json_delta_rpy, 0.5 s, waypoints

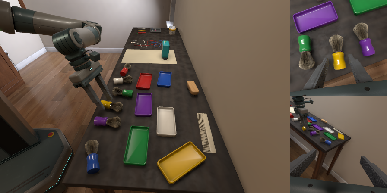R 639 -16 194, 31 90 -31, 94 -25 23, 128. L 492 494 33, 30 17 -94, 54 -84 2, 57. Camera 938 327 439, -57 50 -65, 66 75 -1

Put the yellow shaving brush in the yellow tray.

{"right": {"position": {"x": 0.0, "y": -0.1, "z": 0.0}, "rotation": {"roll": 0.1, "pitch": -0.1, "yaw": 0.0}}, "left": {"position": {"x": 0.3, "y": -0.5, "z": -8.4}, "rotation": {"roll": 0.0, "pitch": -0.1, "yaw": 0.0}}}
